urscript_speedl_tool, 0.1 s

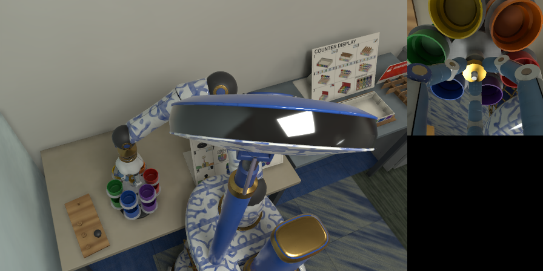R -180 1096 570, 0 100 -3, 100 0 9, 23, tips 0 -20 146, 16 9 146, -17 10 147. Base. Camera 1298, 6 82 57, 100 -7 0

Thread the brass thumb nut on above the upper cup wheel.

speedl(in_tool([0.000, 0.000, 0.000, 0.00, 0.01, 0.82]), a=5)
rq_move(240)
set_thumb([0.000, 0.000, 0.000])
set_index([0.000, 0.000, 0.000])
set_middle([0.000, 0.000, 0.000])
set_base([0.000, 0.000, 0.00])
